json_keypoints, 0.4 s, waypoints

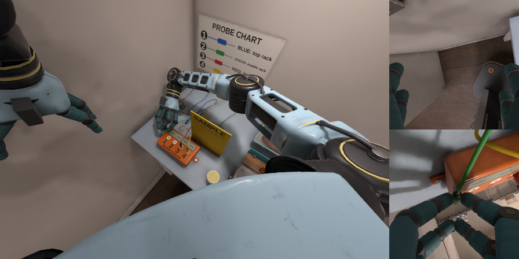R 443 3 60, -64 54 -54, -76 -53 37, 7, tips 18 -8 132, 19 15 131, -19 7 131, -19 -6 131. L 324 192 335, 7 42 -90, 30 -87 -38, 112, tips 19 66 131, 19 -66 131, -19 -66 131, -19 66 131. Base. Head -20 60. Camera 116 -22 553, 47 -17 -86, -34 -94 0
{"right": {"points": [520.0, -61.7, 125.6, 452.9, 10.0, 55.3, 432.7, -4.3, 65.1], "thumb": [17.7, -8.1, 131.8], "index": [18.6, 14.7, 131.3], "middle": [-18.6, 6.9, 130.5], "ring": [-18.6, -6.2, 130.6]}, "left": {"points": [316.6, 141.3, 443.5, 344.4, 134.6, 309.6, 304.4, 249.4, 360.3], "thumb": [18.6, 66.1, 131.0], "index": [18.6, -66.1, 131.0], "middle": [-18.6, -66.1, 131.0], "ring": [-18.6, 66.1, 131.0]}, "base": [0.0, 0.0, 0.000], "head": [-0.351, 1.043]}

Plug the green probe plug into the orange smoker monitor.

{"right": {"points": [518.5, -63.0, 120.8, 448.9, 6.8, 51.7, 433.7, -3.9, 59.1], "thumb": [18.7, -5.1, 129.8], "index": [18.6, 7.8, 129.1], "middle": [-18.6, 3.5, 129.2], "ring": [-18.6, -4.2, 129.6]}, "left": {"points": [317.1, 141.0, 443.2, 344.9, 134.3, 309.4, 304.9, 249.1, 360.2]}, "base": [-0.1, 0.0, 0.000]}
